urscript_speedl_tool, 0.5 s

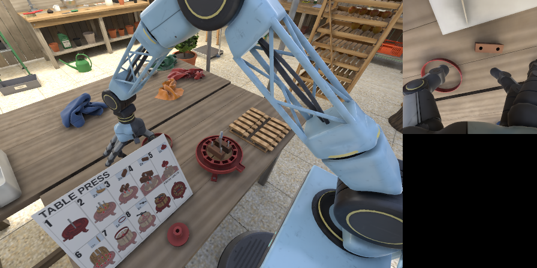R -274 628 542, 0 100 -1, -87 -1 -49, 95, tips 0 -60 176, 30 124 157, 0 58 178, -30 124 158. Camera 744, 1 70 72, 100 -2 0

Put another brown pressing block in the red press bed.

speedl(in_tool([0.072, 0.107, 0.095, -0.01, -0.01, 0.00]), a=5)
rq_move(94)
set_thumb([0.000, 0.000, 0.000])
set_index([0.000, 0.000, 0.000])
set_middle([0.000, 0.000, 0.000])
set_ring([0.000, 0.000, 0.000])
